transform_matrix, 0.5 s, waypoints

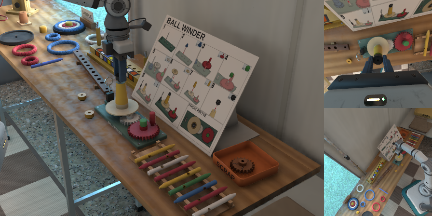R 568 43 154, -1 0 -100, 35 -94 0, 28. Base. Camera 536 -1147 745, 11 85 -51, 99 -13 0
matrix: 0.936 0.351 -0.005 0.568 0.351 -0.936 0.002 0.043 -0.004 -0.003 -1.000 0.154; gripper: 0.028
base: 0.000 0.000 0.000

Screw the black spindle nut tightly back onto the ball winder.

matrix: 0.889 0.457 -0.012 0.569 0.457 -0.889 0.009 0.043 -0.007 -0.014 -1.000 0.153; gripper: 0.039
